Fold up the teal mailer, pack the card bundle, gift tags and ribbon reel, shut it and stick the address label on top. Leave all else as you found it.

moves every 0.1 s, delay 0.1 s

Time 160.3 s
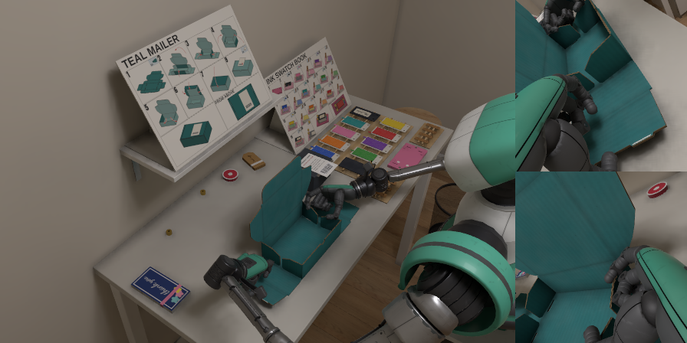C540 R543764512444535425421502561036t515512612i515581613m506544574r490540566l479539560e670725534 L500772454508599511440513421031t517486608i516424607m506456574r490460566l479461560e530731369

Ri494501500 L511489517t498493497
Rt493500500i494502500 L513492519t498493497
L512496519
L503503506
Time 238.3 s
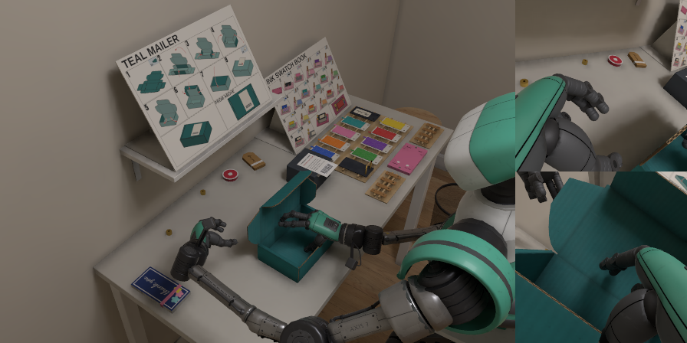C540 R526765492432568529438427527096t515490624i524604625m506606625r490540566l479539559e656757494 L478747476568558545555500416048t515485624i524422625m506422625r490460566l479461560e523724382

R497510504501501501500t500496499
hold
Rt500495498
Rt500494497
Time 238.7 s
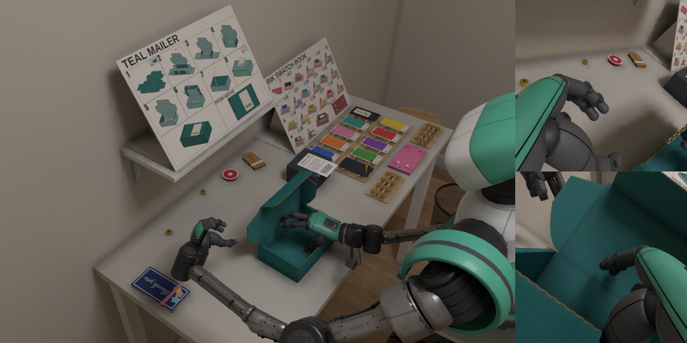C540 R526766492433569528437427528096t515492624i524604625m506606625r490540566l479539559e655757494 L478747476568557545555500416048t515485624i524422625m506422625r490460566l479461560e523724382

Rt500493497 L497501502
Rt500492497 L496502502
Rt500491497
R499509503t500491497 L498501501
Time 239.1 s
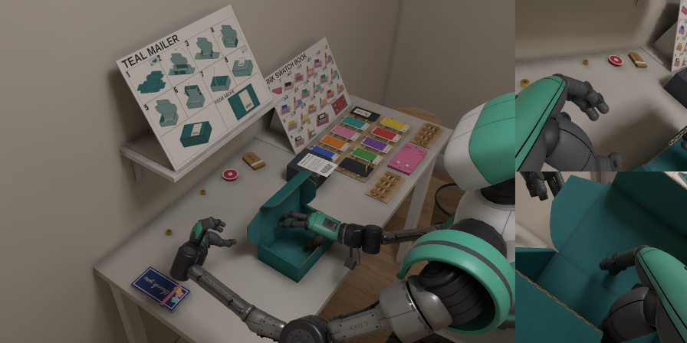C540 R525766492433569528437427527096t515491624i524604625m506606625r490540566l479539559e655757494 L477747476568557545555500416048t515485624i524422625m506422625r490460566l479461560e523724383

Rt500490497
hold
Rt500490496 L502501504
Rt500489496 L510501513500499500500
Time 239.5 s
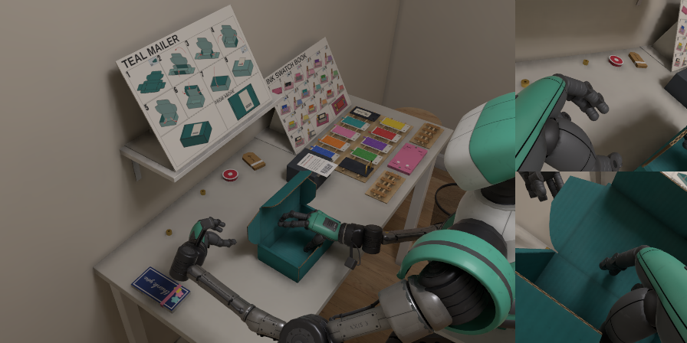C540 R525765492433568528437427527096t515490624i524604625m506606625r490540566l479539559e655757494 L478747476568558545555500416048t515485624i524422625m506422625r490460566l479461560e523724383

L518501521
L522500525500499500500
Rt500488495 L520500519
L516501504500499499500
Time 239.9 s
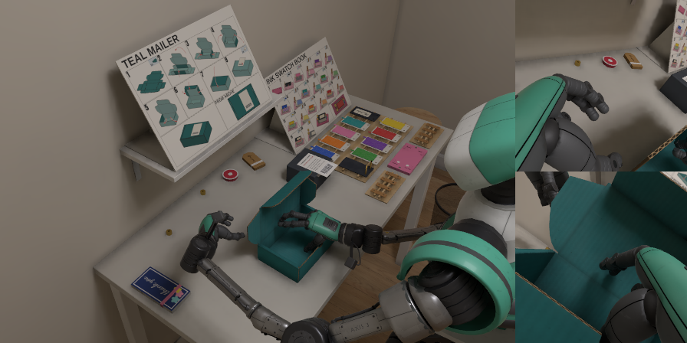C540 R525765492433569528437427527096t515490624i524604625m506606625r490540566l479539559e655757494 L486747484568558546556500417048t515485624i524422625m506422625r490460566l479461560e525727383

L512502490500498499500
Rt499487495 L511503485500496500500
L513503486500495500500e508503469
Rt499487495 L516504490500494500500e508502470
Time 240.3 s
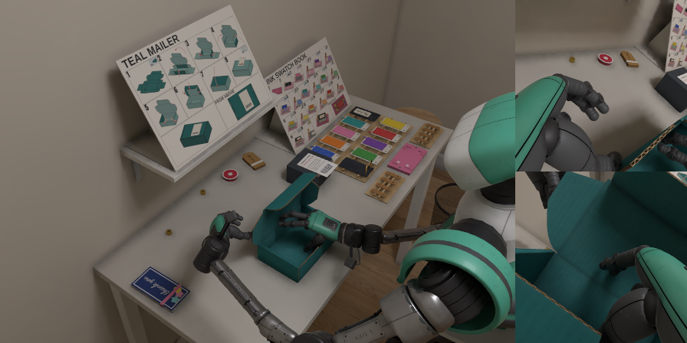C540 R525765492433568529437427527096t515489624i524604625m506605625r490540566l479539559e655757494 L491747481566558549559500420045t515482624i524422625m506422625r490460566l479461560e528730373

L518504494500494499500t500505500e509501473
Rt499486494m500503500 L519504498500493499500t500506501
L519503504500493499500t501508501
Rt500486494m500504500 L517501510500494500500t501510501
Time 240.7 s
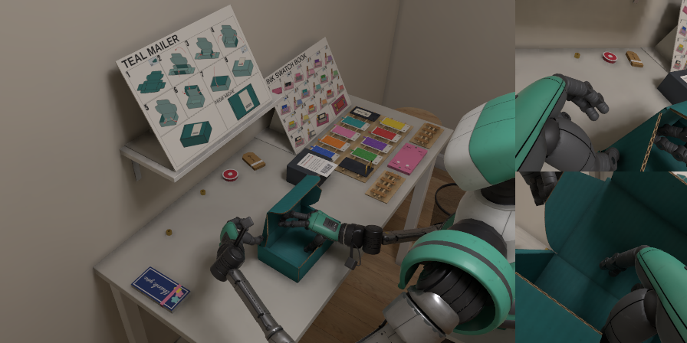C540 R525765492432568529438427527096t515489624i524604625m506604625r490540566l479539559e655757494 L498748478561558555567500426043t514480624i524422625m506422625r490460566l479461560e531730363

Rt500485494 L514499515500496500500t502509501
Rm500504500 L510498518
Rt500485494 L506498517t503503500
L502499511t503501500
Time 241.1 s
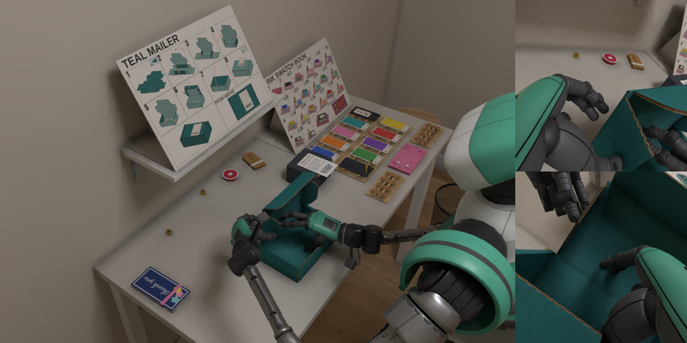C540 R525765492433568529438427527096t515489623i524604625m506607625r490540566l479539559e655757494 L504748484558558558571500429052t513489625i524422625m506422625r490460566l479461560e531730365

Rt500485494 Lt504499500
Lt503498500
Rt500484494m501500500 Lt503497500
Rm500499500 L499501502t501500500i500504500m500504500
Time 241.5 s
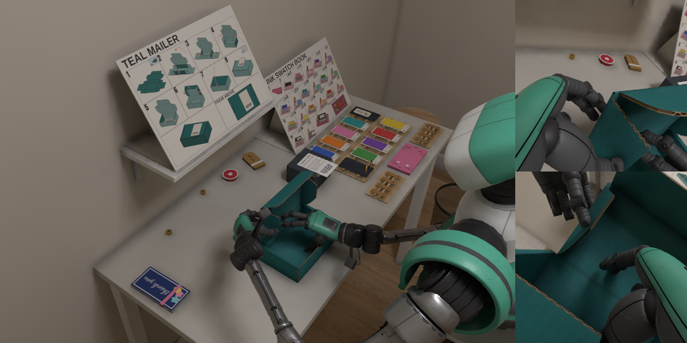C540 R525765492433568529437427527096t515489623i524604625m506608625r490540566l479539559e655757494 L504747485558558558570500429052t515489624i524422625m506422625r490460566l479461560e531731365

Rm500498500 L502504503i500505500m500505500
L504505505
L503504507i500505500m500505500
L501502509i500505500m500505500
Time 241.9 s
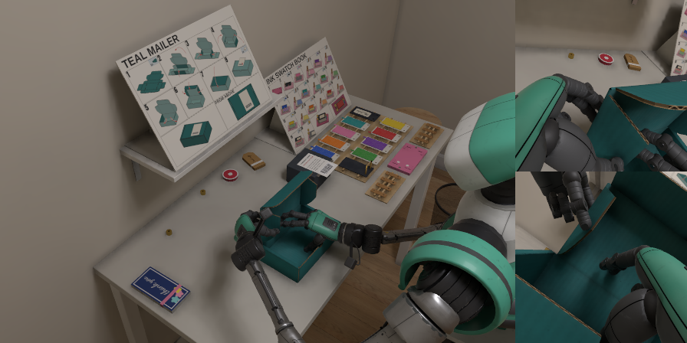C540 R525765492433568529437427527096t515488623i524604625m506607625r490540566l479539559e655757494 L506748486558558558570500429048t515490624i524426625m506427625r490460566l479461560e531731366

Rt499484493 L500501510i500505500m500505500
L499501509i500505500m500505500
L499501507500499500500i500505500m500505500
Rt499485493 L499501506t501499500i500505500m500505500
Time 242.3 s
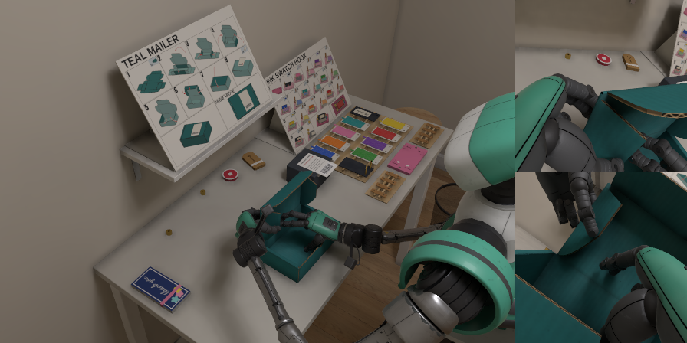C540 R525765492433568529438427527096t515488623i524604625m506607625r490540566l479539559e655757494 L506748489558558558571500429042t514490624i524433625m506434625r490460566l479461560e531732368

L500501505i500505500m500505500
L499501504i500505500m500505500
L499501504i500505500m500505500
Li500505500m500505500
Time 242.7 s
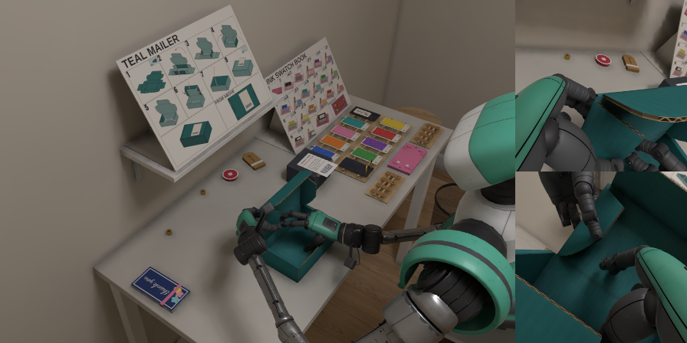C540 R525765492433568529438427527096t515488623i524604625m506607625r490540566l479539559e655757494 L506748491558557558571500430037t514491624i524438625m506439625r490460566l479461560e531732370

Li500505500m500505500
L498501502i500505500m500505500
Li500505500m500505500
Li500505500m500505500
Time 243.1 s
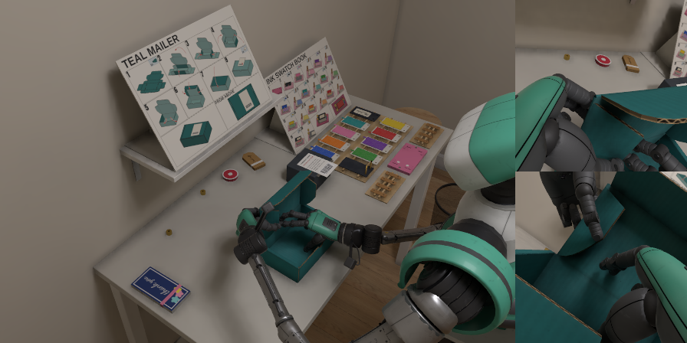C540 R525765492433568529438427527096t515488623i524604625m506607625r490540566l479539559e655757494 L506748491558557558571500430031t515491624i524444626m506445625r490460566l479461560e531732370

Rt499484493 Lt500493500i500501499m500501499
Lt501485499i499503498m500503498r500500498l500500498
Lt501477497i498506497m500505496r500500497
Lt501477496i498509496m500507495l501500497
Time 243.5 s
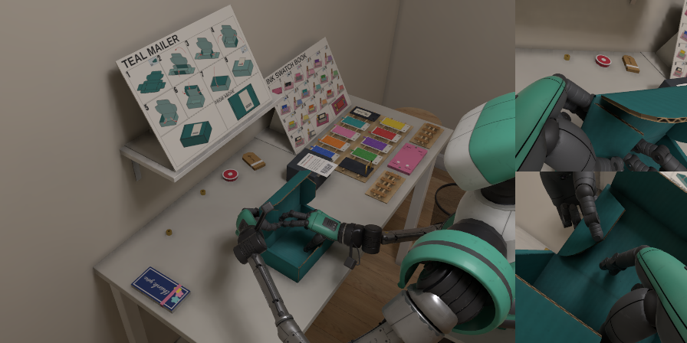C540 R525765492433568529438427527096t515488623i524604625m506607625r490540566l479539559e655757494 L506748491558557558571500430022t515485624i524447625m506448624r490460566l479461559e531732370

Lt501481496i497512496m499512495r500500497l501499497
Lt501487497i497513496m499511496r500500497
L498500500t501489498l500500498
Lt500490498i498508497m499507497r500500497l500500498
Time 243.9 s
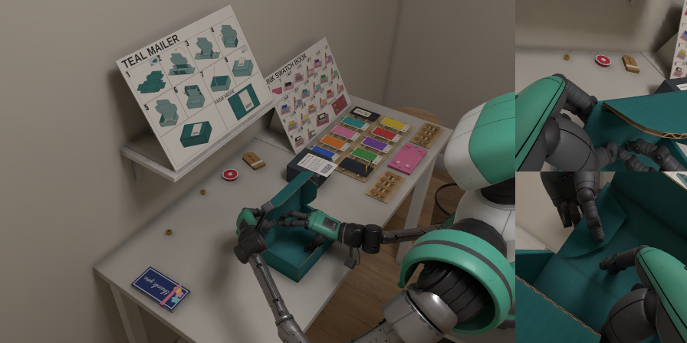C540 R525765492433568529438427528096t516488623i524604625m506607625r490540566l479539559e655757494 L506748492557557558571500430004t515473623i522454624m506454623r491460562l479460556e531732370

Lt501485496i497510495m499510495l500500498
Lt501488497i498507497m500508497
Rt498484493 Lt500497499i500502499m501502499r500500501l500500501
L498501499t500501500i502499501m500499500
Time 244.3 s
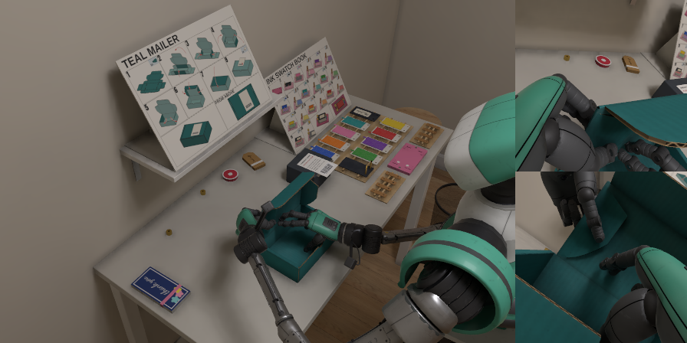C540 R525765492433568529438427527096t515488623i524604625m506606625r490540566l479539559e655757494 L506748491557557558571500430003t515474624i520455624m506455624r491460559l479460554e531732370

L499501498t500501500i501498500m499498499
L499501497t500502500i501497500m500498499r500500501
L498501495t500502500i501497500m499498499
L497501493t500504499i501490499m499491500r500500501l500500501
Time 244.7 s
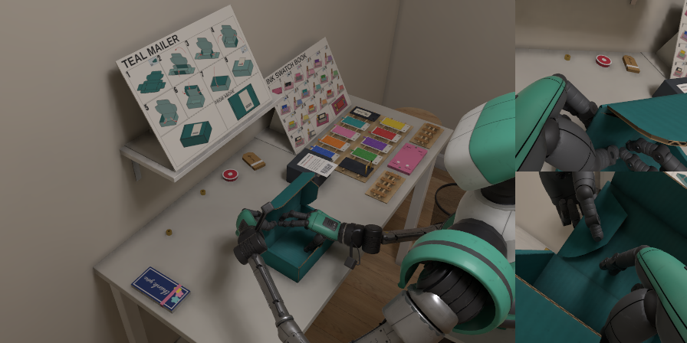C540 R525765492433568529438427527096t515488623i524604625m506606625r490540566l479539559e655757494 L506748490557557558571500430010t515478624i522452625m506452623r491460561l479460555e531732369

Rt498485493 L496501489t500509500i502477500m500480501r500500502l500500502
L494501487t500515500i502468496m500473500r499499503
L492501485t501520500i500470497m501477501r499499503l500500502
R501507502t499485493 L491501483t501523499i499477500m501478501r500500502l500500502
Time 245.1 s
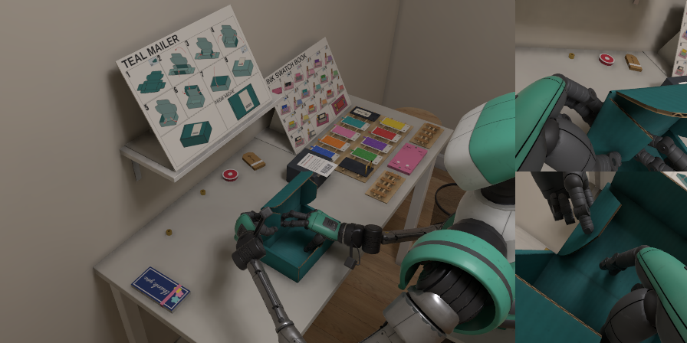C540 R525765492433568529438427527096t515488623i524604625m506606625r490540566l479539559e655757494 L504748484557557558571500430054t515493624i524422623m505426624r490460564l478460557e532731365

R507489499501500502500 L488501480t500517500i499485502m501481501r500500502
R513469495502499503500 L485500477t500513499i500489503m500481501
R518453493503499504500t499497499e510497509 L485500473i500486500m500482500
R524454494503500504500t501509505e514495510 L487499472499501501500t500502499i500488499m500486500l501501501
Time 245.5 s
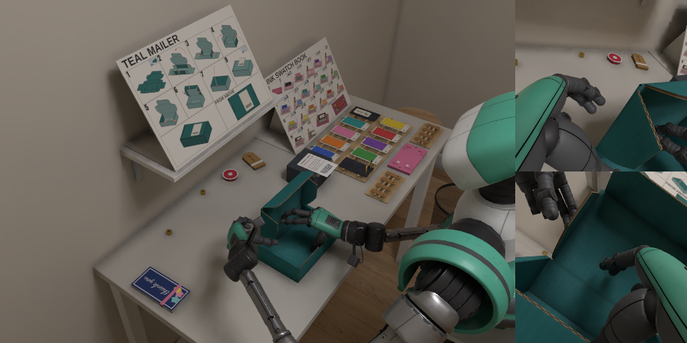C540 R528757491431566529439425526096t514475617i524604625m506606625r490540566l479539559e658757496 L499749477557557558571500430091t515511623i524405625m506405626r490460566l478460559e533729359

R535469501503500506500t501512506e532493509 L492498477496502506500
R544485511503500508500t501509504e549487510 L498496483492503512500
R546496523e553480517 L502496487490504515500i500499500
R541499533e548472523 L502495488490504516500
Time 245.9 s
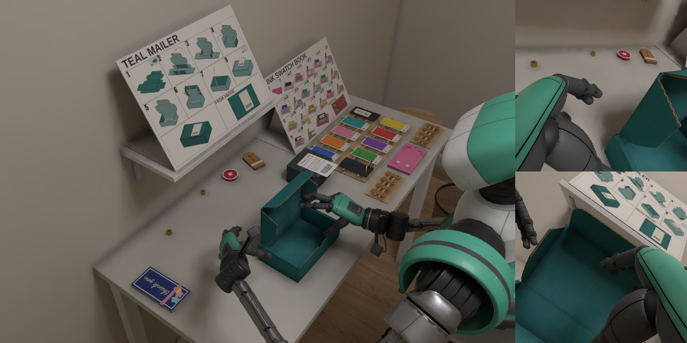C540 R543746493426559532445419523096t515486622i524604625m506606625r490540566l479539559e675751501 L496748467552568552569503428096t515512623i524395624m506394625r490460566l479461560e532723353

R535501540499500498500e542466529 L502496487490504516500
R532501543498500495500e536460533 L501496487490504515500
R529500543496499493500e531453537 L501497488491504513500
R525498541494498492500e525444539 L501498491493503511500
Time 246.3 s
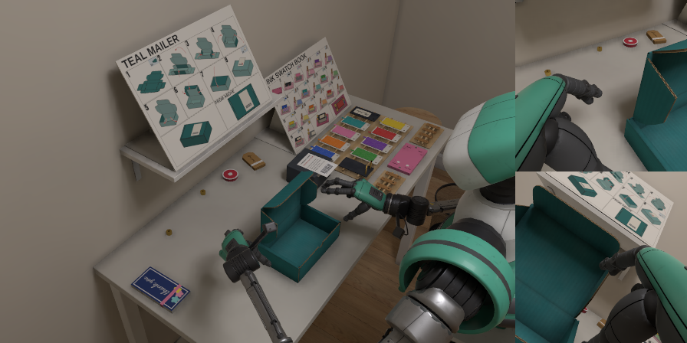C540 R560746511429564529441423524096t515487623i524604625m506606625r490540566l479539559e691735514 L496747461536586537563508423096t515512623i524394624m506394625r490460566l479461560e531717348

R518494534491496490500e515439541 L501498493495502508500
R511491526489495489500e505437539 L501499495497501505500
R506491520489494488500 L500500498498501502500
R503489518489493488500
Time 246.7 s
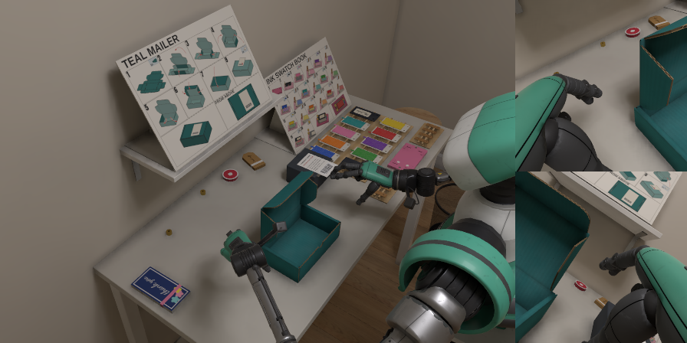C540 R565744521436575516430434529096t515487623i524604625m506606625r490540566l479539559e695709530 L496747458529590532561509421096t515512623i524394624m506394625r490460566l479461560e531715347

R503490518488493488500 L500500500
R504490518488493489500
R504490518488494489500
R503490517488494489500
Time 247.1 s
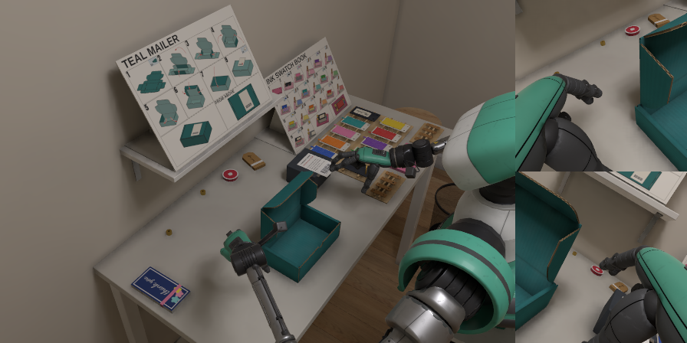C540 R567740528449586496418452531096t515487623i524604625m506606625r490540566l479539559e690679537 L496747458529590532560508421096t515512623i524394624m506394625r490460566l479461560e530715347

R502491515489494490500
R502493513491495492500
R502495509494496494500
R501496506496498496500
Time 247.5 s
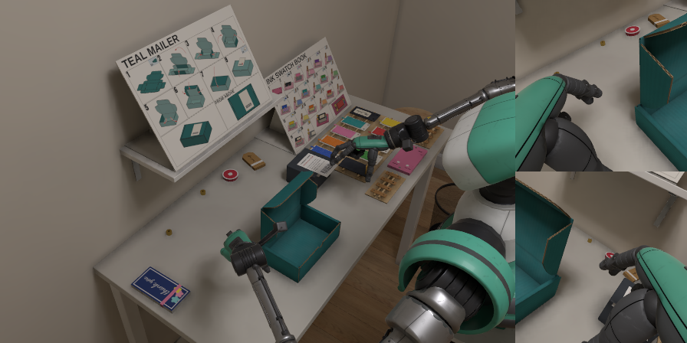C540 R568737533461590480410468530096t515487623i524604625m506606625r490540566l479539559e682660536 L496747458529590532560508421096t515512623i524394624m506394625r490460566l479461560e530715347

R501498503498499498500
hold
hold
hold
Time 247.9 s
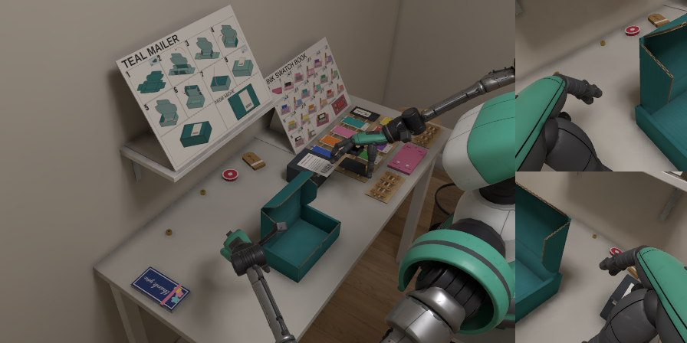C540 R569737534464590477409471529096t515487623i524604625m506606625r490540566l479539559e680657535 L496747458529590532560508421096t515512623i524394624m506394625r490460566l479461560e530715347

hold
hold
L502500499
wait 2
L501499500
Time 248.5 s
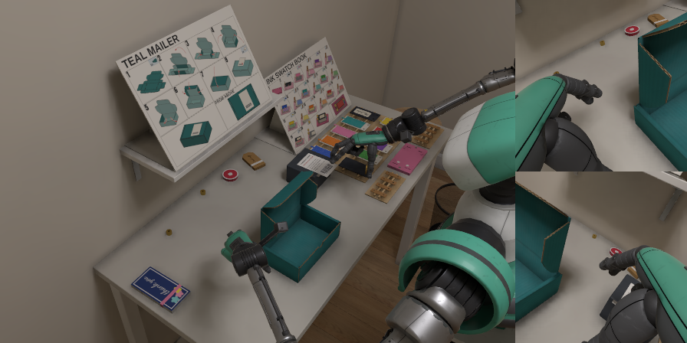C540 R569737534464590477409471529096t515487623i524604625m506606625r490540566l479539559e680657535 L496747458529590532560509421096t515512623i524394624m506394625r490460566l479461560e531714346

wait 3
B502501498
B509505489
B519509477
L497502501500500500500 B528513467
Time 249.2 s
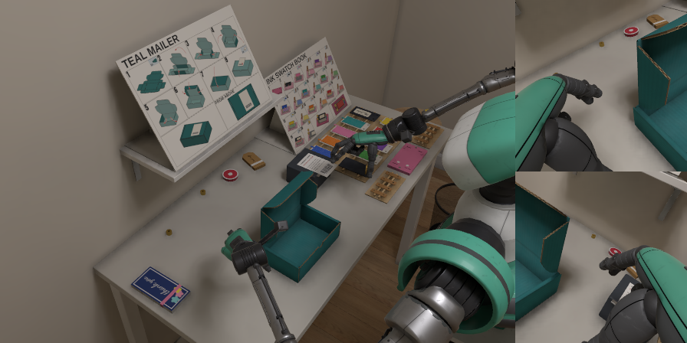C540 R570736535463590478410471531096t515487623i524604625m506606625r490540566l479539559e680657534 L496746461530590531559509419096t515512623i524394624m506394625r490460566l479461560e524714350

B534516460
B537517457
B536516458
B531514463
